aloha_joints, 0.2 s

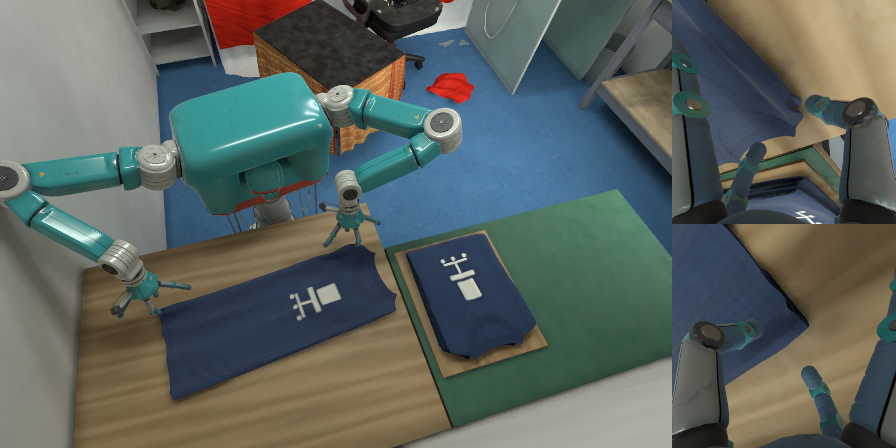R joints 87 114 -106 141 -105 55 47, 305 -427 78, 23 -1 -97, -97 -2 -23, 51, tips 0 -32 123, 96 0 109, 0 32 123, -96 0 108. L joints 96 59 -97 140 -109 70 -75, 338 179 74, 22 -1 -98, -98 0 -22, 52, tips 0 33 123, 90 0 114, 0 -33 123, -96 0 109. Torso joints 374. Base. Camera 837 -105 1132, -46 21 -86, 41 91 0
[1.673, 1.030, -1.700, 2.442, -1.902, 1.223, -1.317, 0.42, 0.000, 0.033, 0.123, 0.090, 0.000, 0.114, 0.000, -0.033, 0.123, -0.096, 0.000, 0.109, 1.527, 1.989, -1.850, 2.463, -1.831, 0.966, 0.828, 0.41, 0.000, -0.032, 0.123, 0.096, 0.000, 0.109, 0.000, 0.032, 0.123, -0.096, 0.000, 0.108, 0.374, 0.000, 0.000, 0.000]

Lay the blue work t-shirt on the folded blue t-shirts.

[1.696, 1.019, -1.668, 2.405, -1.793, 1.230, -1.306, 0.42, 0.000, 0.033, 0.123, 0.094, 0.000, 0.110, 0.000, -0.033, 0.123, -0.096, 0.000, 0.108, 1.560, 1.961, -1.812, 2.428, -1.718, 1.028, 0.725, 0.41, 0.000, -0.033, 0.122, 0.096, 0.000, 0.108, 0.000, 0.033, 0.123, -0.096, 0.000, 0.108, 0.374, 0.000, 0.000, 0.000]
